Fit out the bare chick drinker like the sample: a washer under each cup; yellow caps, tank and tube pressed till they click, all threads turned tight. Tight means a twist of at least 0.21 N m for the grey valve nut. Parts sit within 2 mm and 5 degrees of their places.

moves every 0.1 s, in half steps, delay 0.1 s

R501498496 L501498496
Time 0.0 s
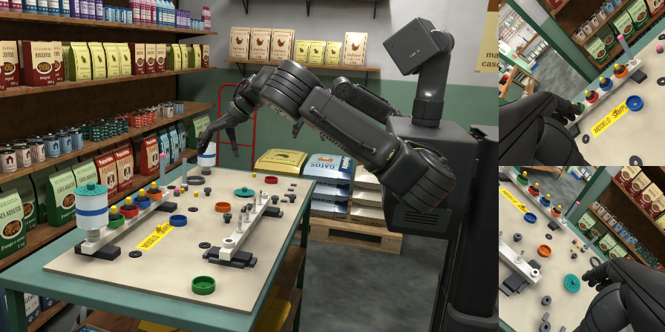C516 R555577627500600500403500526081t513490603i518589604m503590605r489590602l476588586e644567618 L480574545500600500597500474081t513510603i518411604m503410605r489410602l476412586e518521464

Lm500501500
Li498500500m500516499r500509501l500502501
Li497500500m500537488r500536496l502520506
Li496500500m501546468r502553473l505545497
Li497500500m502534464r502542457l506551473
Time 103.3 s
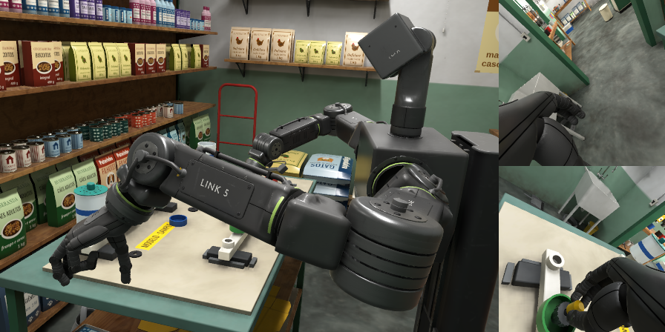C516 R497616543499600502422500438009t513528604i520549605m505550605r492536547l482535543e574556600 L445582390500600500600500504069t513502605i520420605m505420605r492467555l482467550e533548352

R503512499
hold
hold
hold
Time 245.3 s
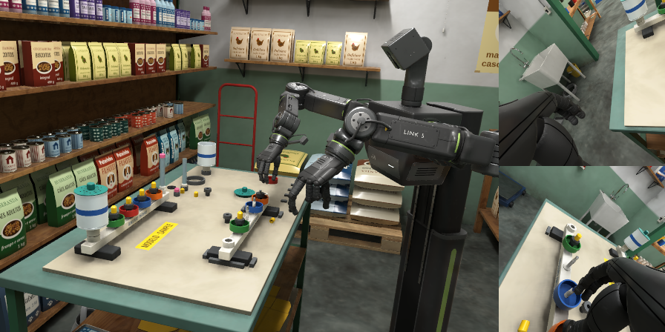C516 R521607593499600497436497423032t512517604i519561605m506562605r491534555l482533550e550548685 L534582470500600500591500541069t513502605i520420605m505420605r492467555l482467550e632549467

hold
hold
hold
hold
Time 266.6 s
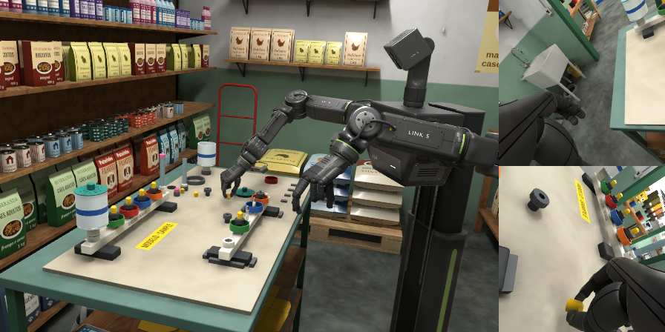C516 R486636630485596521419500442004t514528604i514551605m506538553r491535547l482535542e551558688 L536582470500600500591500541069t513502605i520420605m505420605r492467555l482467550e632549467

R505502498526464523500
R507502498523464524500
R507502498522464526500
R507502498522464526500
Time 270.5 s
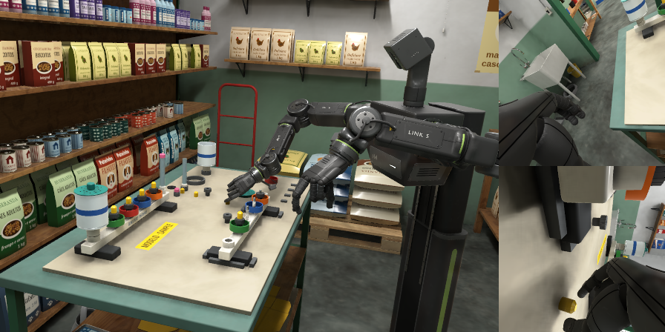C516 R486637629429566525466500406019t513518604i513562605m506536559r492535551l482534546e556566695 L536582470500600500591500541069t513502605i520420605m505420605r492467555l482467550e632549467

R499468502492508482500t500498501r500500502
R497480501489512472500m500500502r500500502
R497482501486514465500e489464485
R497482501485516462500r500500502e493466491
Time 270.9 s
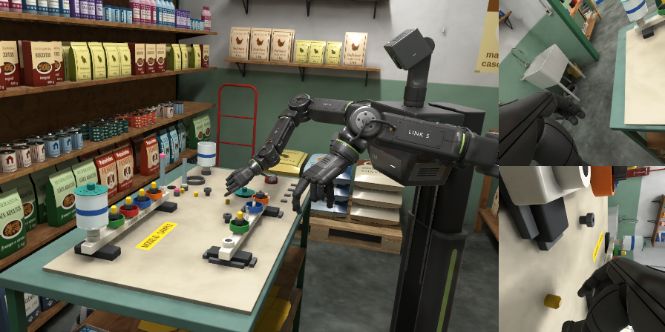C516 R486634629439575525461500408021t513516605i513562605m505536562r492534554l482533549e555560694 L536582470500600500591500541069t513502605i520420605m505420605r492467555l482467550e631549467

R497480501481516460500e492472488
R497482501481516460500r500500501l501500501e491470486
R497482501479516460500e491474486
R497482503478516462500e491478486
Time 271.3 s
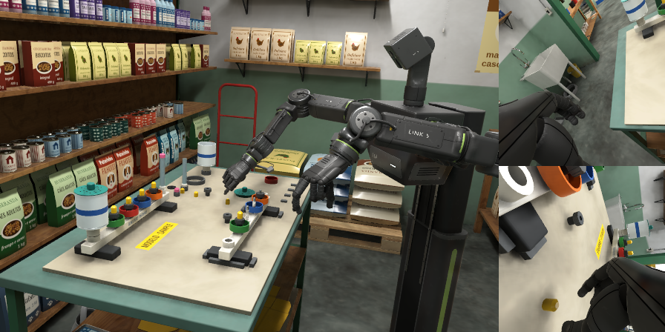C516 R486631630460589522454500411021t513516605i513562605m505536562r492534556l482533550e554556693 L536582470500600500591500541069t513502605i520420605m505420605r492467555l482467550e632549467

R495482502478518462500e495488492
R495482502476518463500e496500494
R497484503476516463500e500510500
R499484504475516465500e496520499
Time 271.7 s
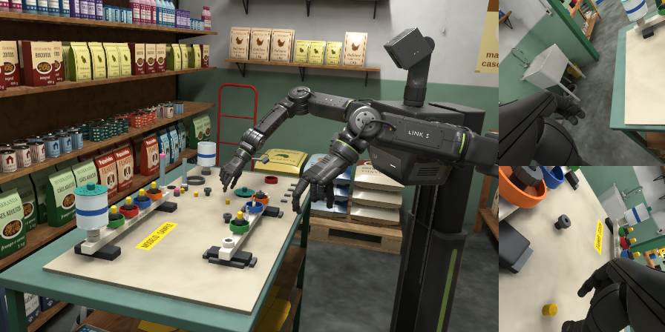C516 R486629630481597513445500416021t513516605i513562605m505536562r492534556l482533550e554555692 L536582470500600500591500541069t513502605i520420605m505420605r492467555l482467550e632549467

R499486504476514467500e498518499
R499488502480512473500
R499490502484508481500
R500494500490506487500
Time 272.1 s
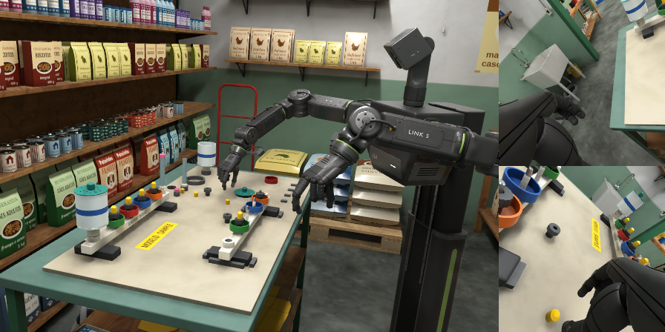C516 R486627630497600502440500420021t513516605i513562605m505536562r492534556l482533550e554557692 L536582470500600500591500541069t513502605i520420605m505420605r492467555l482467550e632549466

R502496501
hold
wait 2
Ri500502501m500500501
Rt500494501i501508502m500501510
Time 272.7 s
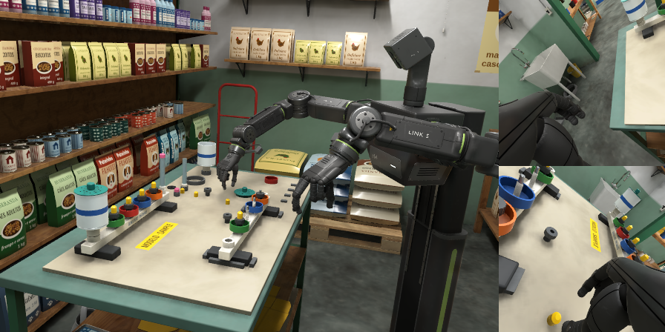C516 R486627630500600500438500421021t513516605i513562605m505536562r492534556l482533550e554557692 L536582470500600500591500541069t513502605i520420605m505420605r492467555l482467550e632549466

Rt500485501i503517501m499509527
Rt500478499i505521499m499534539
Rt500480497i506517497m500550530
Rm501542513
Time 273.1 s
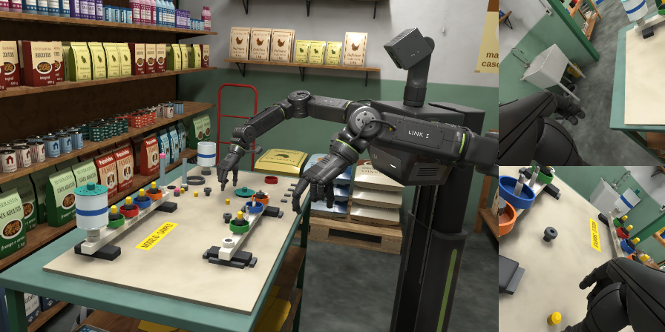C516 R486627630500600500438500421059t512498605i517583606m504557600r492534556l482533550e554557692 L536582470500600500591500541069t513502605i520420605m505420605r492467555l482467550e632549467

Ri502504499m501523502
hold
Rm501502500
hold
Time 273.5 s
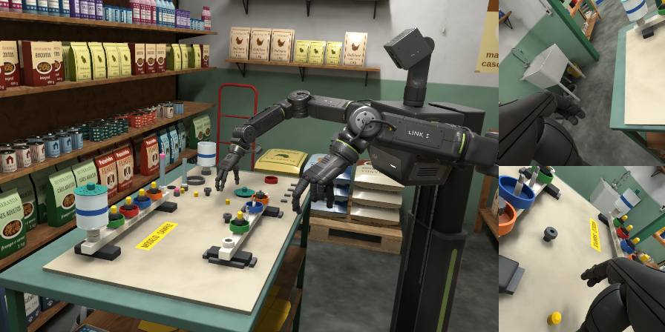C516 R486627630500600500438500421081t512489603i520589604m505590606r492534556l482533550e554557692 L536582470500600500591500541069t513502605i520420605m505420605r492467555l482467550e632549467

R502512501t500511501i500495501m500494499
R502534501t500517501i500489501m500489499
R502556501t500516501i500487501m500489500
R500566500t500513500i500489500m500488500
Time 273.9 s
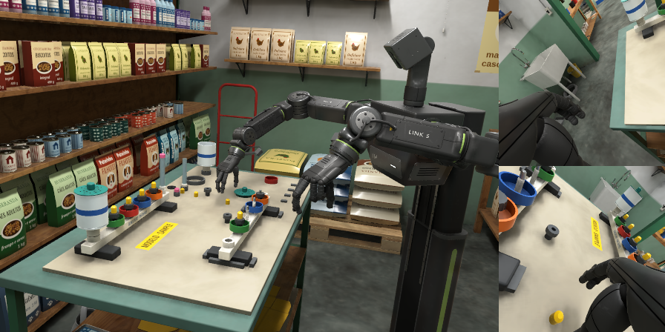C516 R486631630500600500438500421062t512504604i520578606m505580605r492534556l482533550e553560691 L536582470500600500591500541069t513502605i520420605m505420605r492467555l482467550e632549467

R500564500t500513500i500489500m500488500
R502550501t500505500i500490500m500488500
R504532501t500504500i500490500m500490500
R504516501t500503500i500495500m500495500
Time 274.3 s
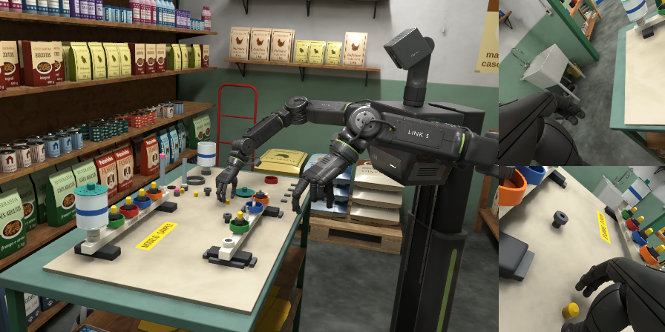C516 R486640629500600500438500421038t512514604i520565606m505565605r492534556l482533550e552564690 L536582470500600500591500541069t513502605i520420605m505420605r492467555l482467550e632549466

Ri500496500m500497500
hold
Rt501506499i500495499m500496499r500500498l500500498
Rt500501500i500499500m500499500r500500499l500500499
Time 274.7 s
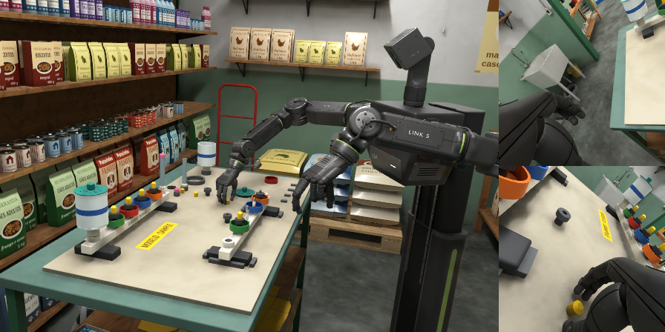C516 R486641630500600500438500421030t513518604i520560605m505561605r492534555l482533550e552565689 L536582470500600500591500541069t513502605i520420605m505420605r492467555l482467550e632549467

Rt500501500i500497500m500498500r500500501l500500501
Rt500503500i500495500m500496500r500500501l500500501
hold
Rt500504500i500495500m500496500
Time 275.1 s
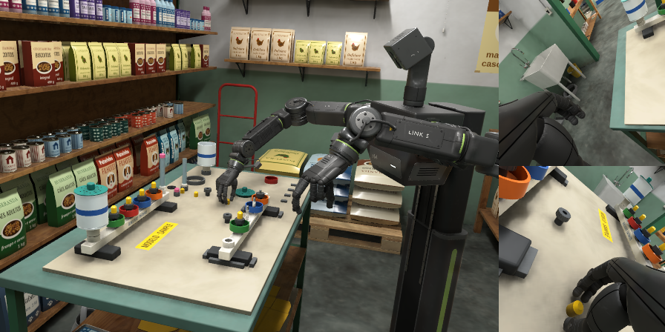C516 R486641630500600500438500421023t513521604i520555605m505557605r492534556l482533550e552565689 L536582470500600500591500541069t513502605i520420605m505420605r492467555l482467550e632549466

R502498501500502500500t500503500i500495500m500496500
Rt500503500i500495500m500496500
Rt500503500i500495500m500496500
Rt500503500i500495500m500496500
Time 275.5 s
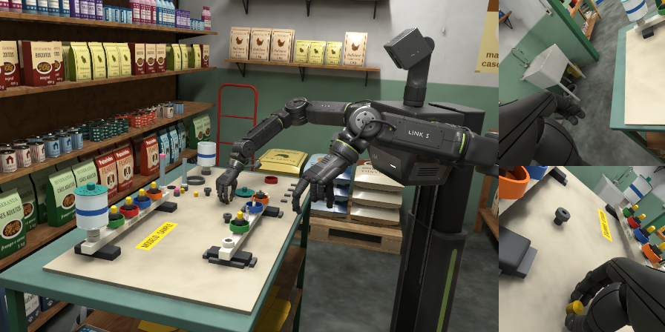C516 R486641630500600500438500422014t513525604i520550605m505552605r492534556l482533550e552565689 L536582470500600500591500541069t513502605i520420605m505420605r492467555l482467550e632549466

R502498501499502502500t500503500i500494500m500496500
Rt500499500i500499499m500496500
R502498501t499500500i499498499m500499500
R502488501t500506499i499496499m500499499
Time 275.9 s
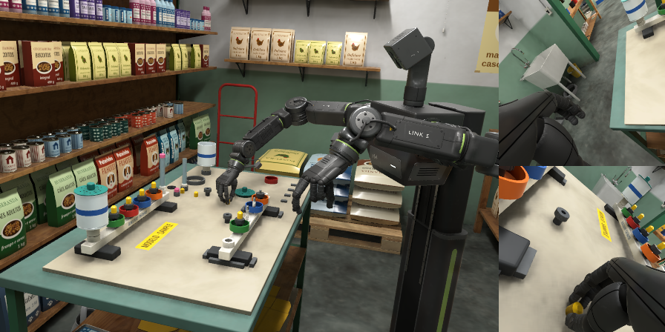C516 R486641629500600500437500422012t513524605i520547605m505549605r492534556l482533550e552564690 L536582470500600500591500541069t513502605i520420605m505420605r492467555l482467550e632549466

R504474500t501512497i499494498m500498498r500500497l500500498
R508450497t501510498i499495499l501500498e502470505 Le496500500
R515432489m500496499l501500498
R530416471i499495499r500500498l501500498
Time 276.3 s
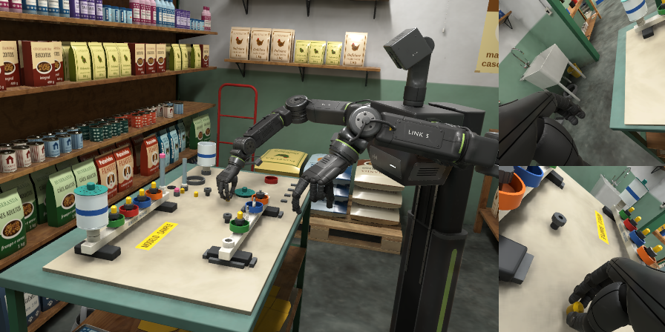C516 R486635629500600500437499422009t512526604i520546606m506550605r492534553l483533548e553560691 L536582470500600500591500541069t513502605i520420605m505420605r492467555l482467550e632549467

R548412452500498500500i499494498r500500498
R568418436t502510497m499495498r500500498l500500498
R579428423t502511496i498494497r500500498l500500498
R586438417501498498500t502512496m499494497r500500498e497452486
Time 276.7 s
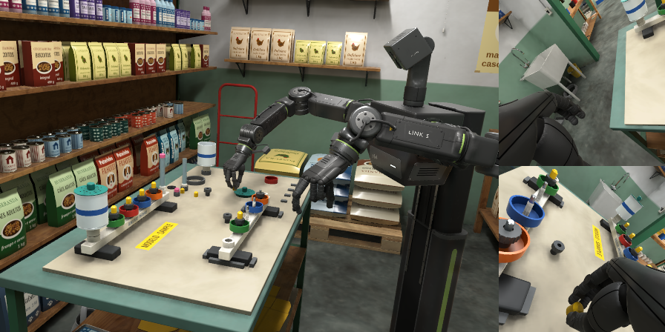C516 R495622620499600500438499422008t513527604i521545606m505550605r492534551l482533546e554552692 L536582470500600500591500541069t513502605i520420605m505420605r492467555l482467550e632549466

R587444414m500494497r500500498l500501498e492454477
R586448417500498500500r500501498e490458475
R579458423500498500500
R564478439
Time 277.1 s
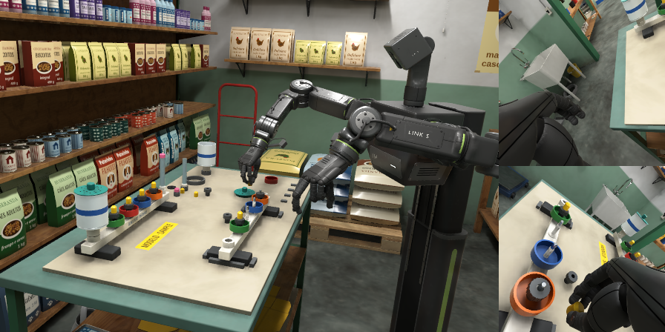C516 R508613606499600500438500421008t513527604i520545605m505549605r492534548l482534544e553545689 L536582469500600500591500541069t513502605i520420605m505420605r492467555l482467550e631549467

R547498456
R528508477r500501499l500501499
hold
hold
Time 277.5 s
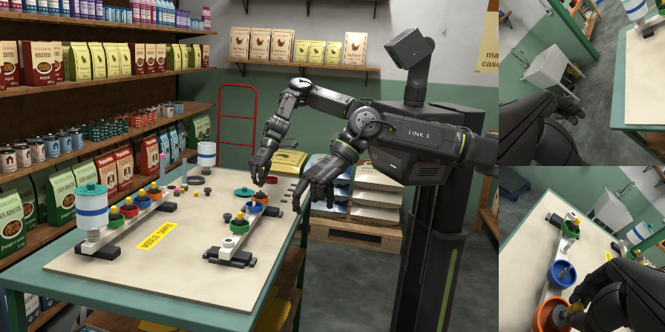C516 R514613600499600500439500421008t513527604i520545605m505549605r492535547l482535543e552545686 L536582469500600500591500541069t513502605i520420605m505420605r492467555l482467550e631549467

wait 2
R502500501
R502504501
R504508501
R504512501
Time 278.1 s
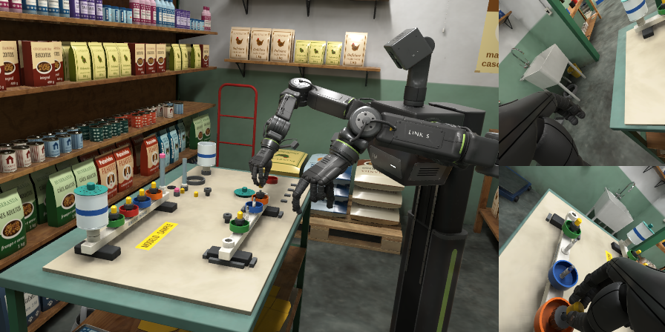C516 R514614600500600500439500421008t513527604i520545605m505549605r492535547l482535543e551545686 L536582469500600500591500541069t513502605i520420605m505420605r492467555l482467550e631549466

R504514501
R501514503
R501514503
R501514503
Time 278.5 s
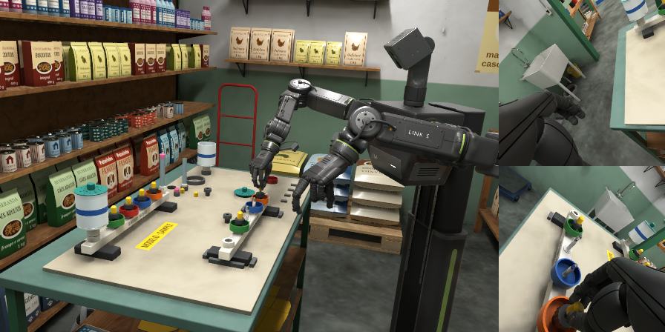C516 R514616600500600500439500421008t513527604i520545605m505549605r492535547l482535543e551546686 L536582469500600500591500541069t513502605i520420605m505420605r492467555l482467550e631549466

R502514501
R502508501
hold
hold
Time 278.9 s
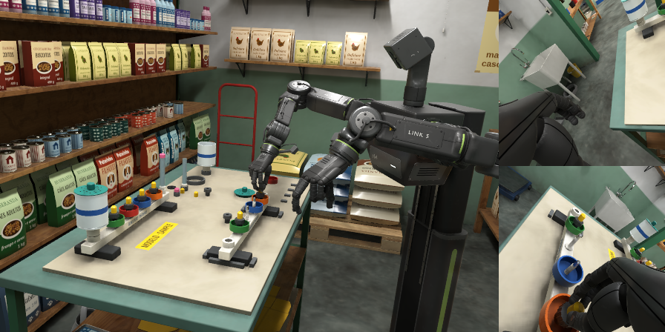C516 R514618600500600500439500421008t513527604i520545605m505549605r492535547l482535543e551547686 L536582470500600500591500541069t513502605i520420605m505420605r492467555l482467550e631549466

Rt501509498i499496499m500496498r499501500
Rt500503499i500499499m500498499r500501500
Rt500499500i500501500m500501500r500499500
R504496501m500501500r500499500
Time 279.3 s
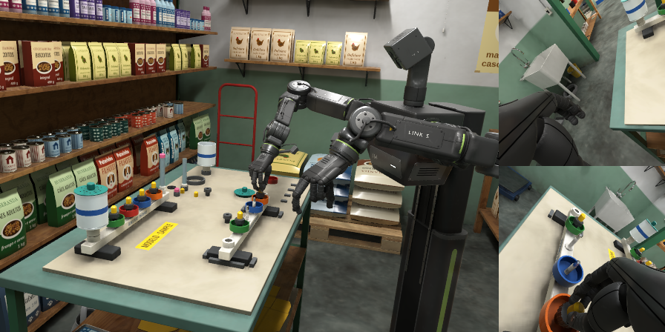C516 R514618600500600500439500421009t512526604i520546605m505550605r492536547l482535543e551547686 L536582470500600500591500541069t513502605i520420605m505420605r492467555l482467550e632549466

R504478501t501499500i500502500m500502500
R500458500t501498500i500503500m500502500
R488458487t500494500i500507500m500506500r500500501l500500501e496476483
R478472474t500492500i500513500m500508500r500498502l501498502e486480469
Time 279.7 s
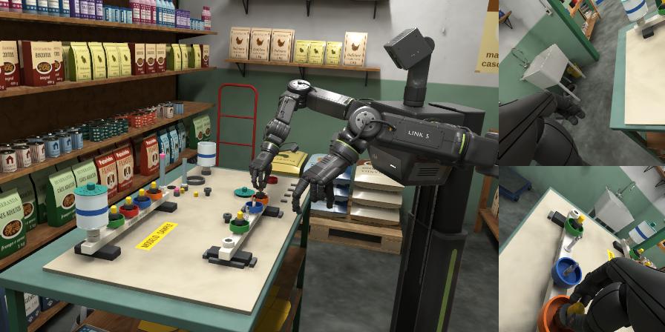C516 R514614600499600500439500421014t513524604i520548605m505552605r492535547l482535543e551545686 L536582469500600500591500541069t513502605i520420605m505420605r492467555l482467550e632549466

R477492472t500495500r500499505l500498504e481490465
R483504478m500504500l500499503e485498473
R491510490r500500503
R496512499r500500502l500500501
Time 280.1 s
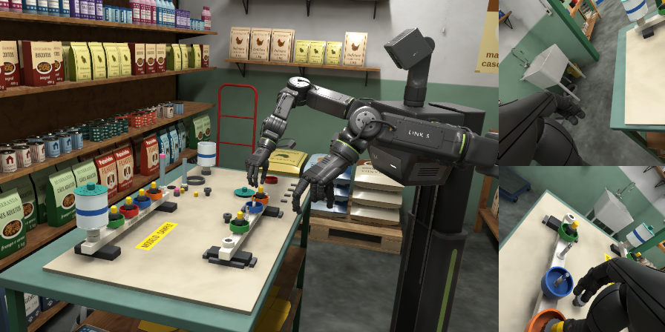C516 R511613596500600500439500421030t513518604i520560605m505560605r492534552l482533547e549544681 L536582469500600500591500541069t513502605i520420605m505420605r492467555l482467550e631549467

R500514504r500500502l500500501
R500514504l500500501
R500516506r500500502l501500501
R500522506l501500501
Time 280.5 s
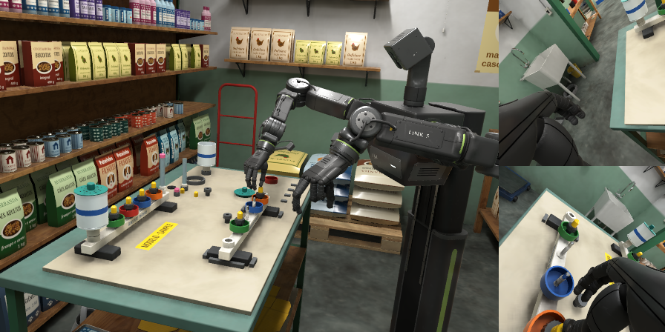C516 R510614596499600500439500421030t513518604i520561605m505561605r492534554l482533548e548545681 L536582469500600500591500541069t513502605i520420605m505420605r492467555l482467550e632549466

Rl500500501
Rt499498501l500500502
hold
Rt499497502
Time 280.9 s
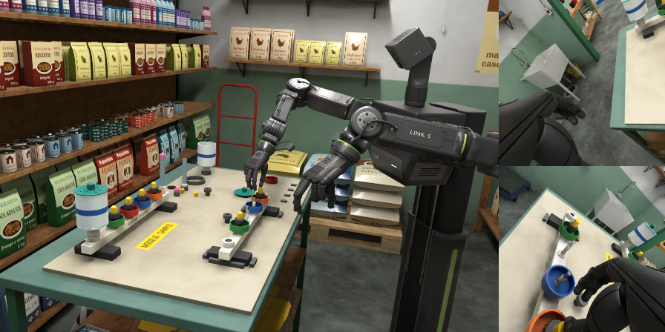C516 R510615596500600501439500421028t513520603i520561605m505561605r492534555l482533550e548545681 L536582469499600500591500541069t513502605i520420605m505420605r492467555l482467550e631549467

Rt499496502
hold
R497520507t499495501
R496520509t499495501
R498520512497500501500t499494501
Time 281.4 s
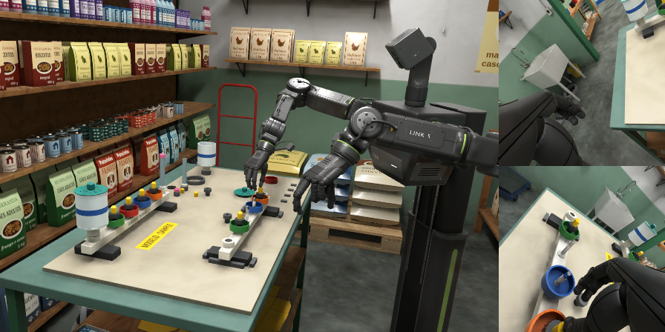C516 R510615596500600501439501421028t513520604i520561605m505561605r492534555l482533550e548545681 L536582469500600500591500541069t513502605i520420605m505420605r492467555l482467550e631549467

R498520512
R499522513t498493502
Rt497493502
R498522510t496492502
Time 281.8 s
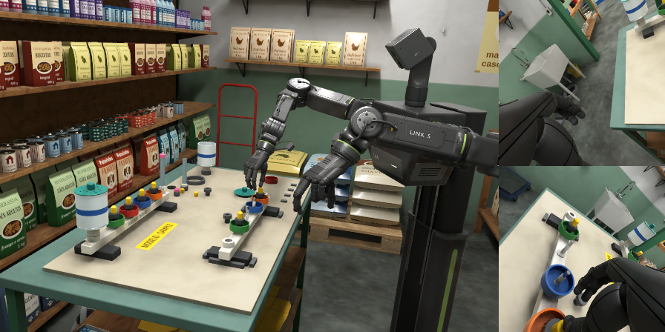C516 R510615596500600500439500421026t514522604i520561605m505561605r492534555l482533550e549545681 L536582469499600500591500541069t513502605i520420605m505420605r492467555l482467550e631549467

Rt496490502
hold
Rt495488501
Rt495488501
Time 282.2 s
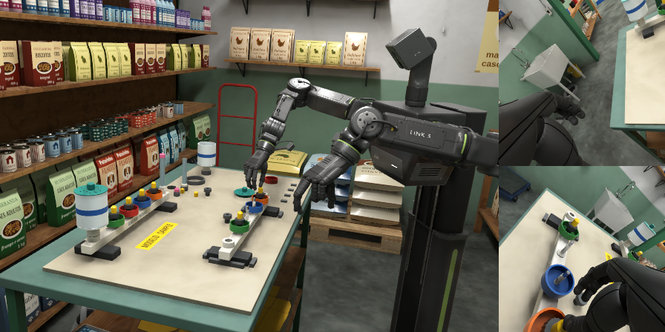C516 R510614596500600500439500421027t514521605i520561605m505561605r492534555l482533550e549545681 L536582469499600500591500541069t513502605i520420605m505420605r492467555l482467550e631549467

Rt494487501
hold
Rt494487501
hold
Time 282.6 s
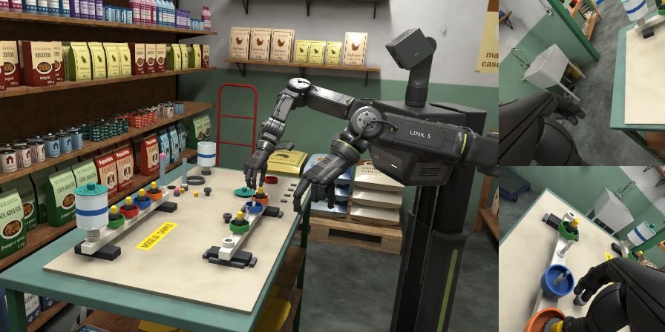C516 R510614596500600500439500421028t514520605i520561605m505561605r492534555l482533550e549545681 L536582469499600500591500541069t513502605i520420605m505420605r492467555l482467550e631549467

R498524512
Rt494487500
R499526515t493486500
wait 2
Rt492485501
Rt491484501
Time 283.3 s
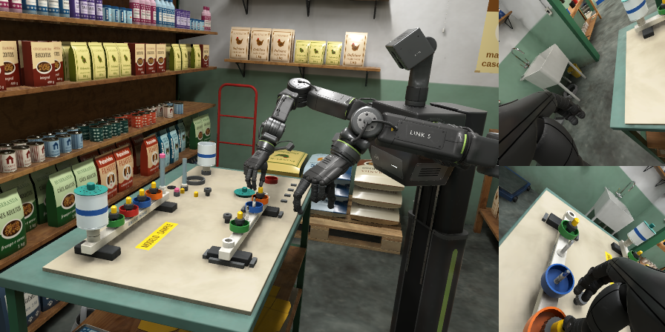C516 R510615597500600500439500421028t514520604i520561605m505561605r492534555l482533550e549545682 L536582469499600500591500541069t513502605i520420605m505420605r492467555l482467550e631549467

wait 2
R495528513t490483501
R495530513499500504500
hold
R496532511
R498532510t489483500
hold
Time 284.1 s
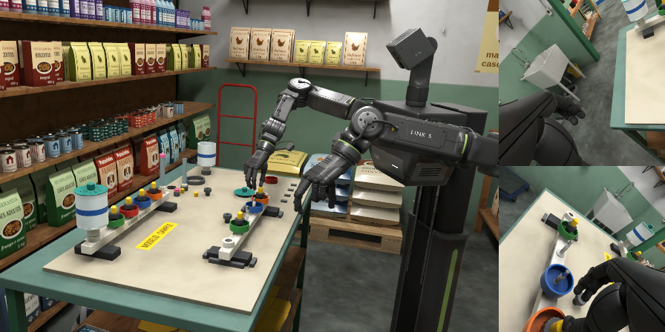C516 R510615597499600500438499421028t514520604i520561605m505561605r492534555l482533550e549546682 L537582469499600500591500541069t513502605i520420605m505420605r492467555l482467550e631549467

R499532513t488482500
R499532515
R496532516
R495530518
R494530515
hold
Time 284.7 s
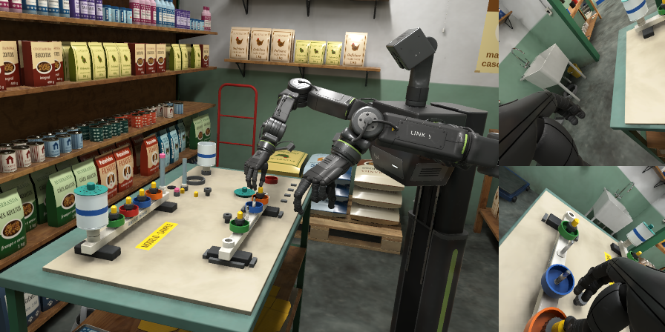C516 R510615597499600500438499421027t514521603i520561605m505561605r492534555l482533550e549546682 L536582469499600500591500541069t513502605i520420605m505420605r492467555l482467550e631549467

hold
R496532511t488481500
R494532510502500501500
Rt488480500
R493532512
Rt488481500
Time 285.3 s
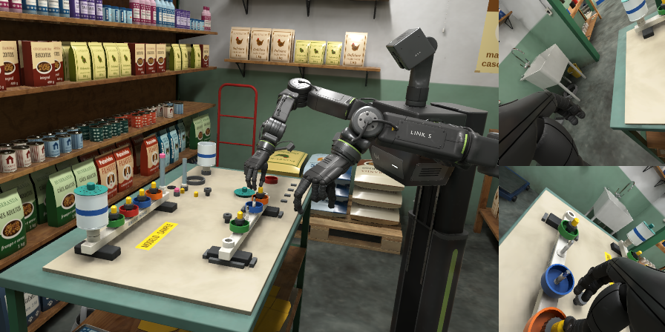C516 R510615596500600501438500421028t513520603i520561605m505561605r492534555l482533550e549545681 L536582469499600500591500541069t513502605i520420605m505420605r492467555l482467550e631549467

hold
Rt487481500
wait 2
R492536514499498502500t487482500
R490538515
R492540514497498501500
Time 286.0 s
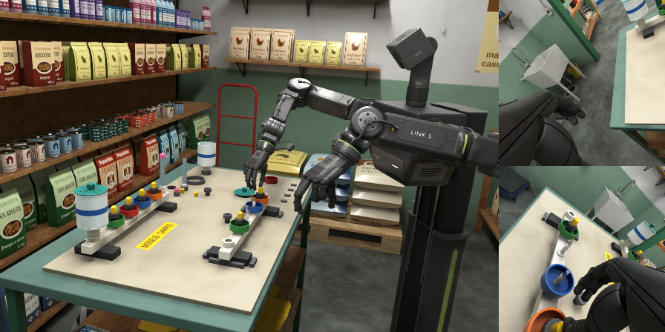C516 R510615596500600501438500421029t514519604i520561605m505561605r492534555l482533550e548545681 L537582469499600500591500541069t513502605i520420605m505420605r492467555l482467550e631549467

R493540512
R495540513
R497540514
hold
R495540518t488483500
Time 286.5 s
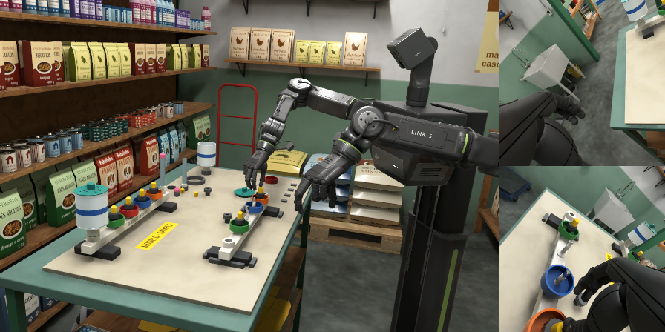C516 R510615596500600500439500421029t513519604i520561605m505561605r492534555l482533550e548546681 L537582469499600500591501541069t513502605i520420605m505420605r492467555l482467550e631549467

hold
R493540519
R492540516t489482500
R492540514t489482501
